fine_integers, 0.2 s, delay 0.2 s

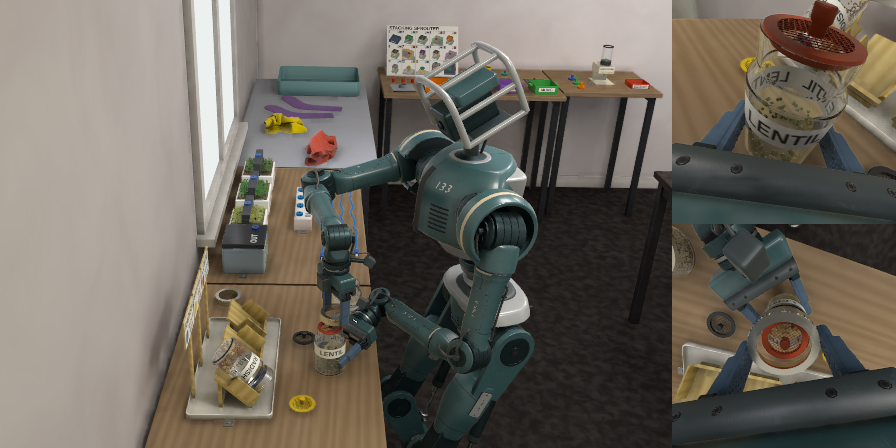R 388 73 164, 0 0 -100, -24 97 0, 72. L 400 75 41, 81 47 -35, 50 -87 0, 76. Base. Camera 848 1614 1193, -26 -86 -44, -96 27 2
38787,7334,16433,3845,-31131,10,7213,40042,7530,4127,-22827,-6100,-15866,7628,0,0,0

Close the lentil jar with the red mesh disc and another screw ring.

40028,7505,14164,3981,-31114,10,6168,40033,7520,4183,-22814,-6099,-15883,6572,-22,10,-1
